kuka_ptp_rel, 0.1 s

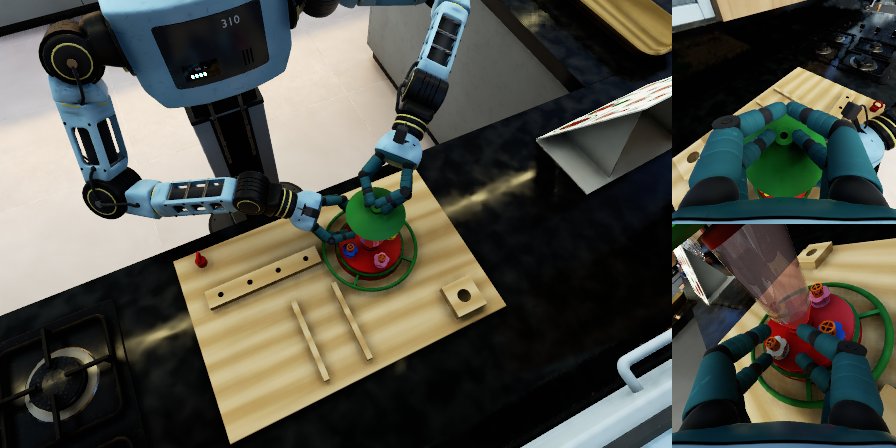R joints 23 18 -57 108 -154 39 -56, 445 131 75, 46 78 -43, 64 -63 -45, 25, tips 19 -21 131, 19 21 131, -19 21 131, -19 -21 131. L joints 57 82 -65 127 -84 23 -105, 494 158 223, 58 -70 -42, -77 -64 0, 0, tips 18 9 128, 19 -5 126, -19 -17 131, -19 17 130. Torso joints 794. Base. Camera 805 -77 880, -41 20 -89, 42 91 1

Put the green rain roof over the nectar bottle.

R: GRIP(25.6)
L: PTP_REL {A1 -0.55, A2 -0.16, A3 -0.39, A4 -0.21, A5 -0.25, A6 -0.65, A7 -0.45}
L: GRIP(0.1)
